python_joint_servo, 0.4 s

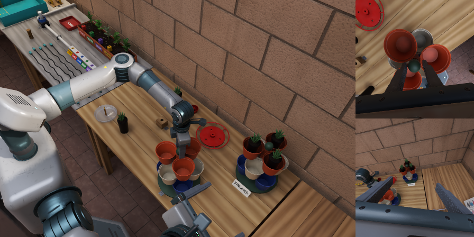R joints 14 87 54 125 104 -96 -132, 409 -473 659, 80 18 -57, 1 -96 -29, 128. L joints 93 9 -94 91 -87 87 61, 581 -53 263, 0 1 -100, -36 -93 -1, 47. Torso joints 764. Base. Camera 152 -647 1340, 37 53 -76, 84 -55 2
right.servo_j([0.242, 1.514, 0.943, 2.180, 1.819, -1.678, -2.313])
right.gripper.move(0.128)
left.servo_j([1.626, 0.161, -1.634, 1.595, -1.522, 1.519, 1.067])
left.gripper.move(0.047)
torso.move(0.764)
base.move(0.000, 0.000, 0.000)

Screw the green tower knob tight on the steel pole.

right.servo_j([0.242, 1.518, 0.943, 2.177, 1.821, -1.676, -2.313])
left.servo_j([1.646, 0.164, -1.657, 1.597, -1.501, 1.494, 2.055])
torso.move(0.762)
